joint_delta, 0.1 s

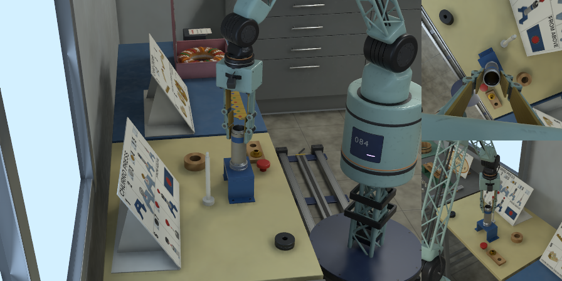R joints 18 27 115 0 38 152, 661 -203 1053, 0 0 -100, 18 -98 0, 48. Torso joints 152. Base. Camera 2008 784 1993, -67 -55 -50, -63 78 -2

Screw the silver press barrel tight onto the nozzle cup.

R500501500500499673515 B500500500
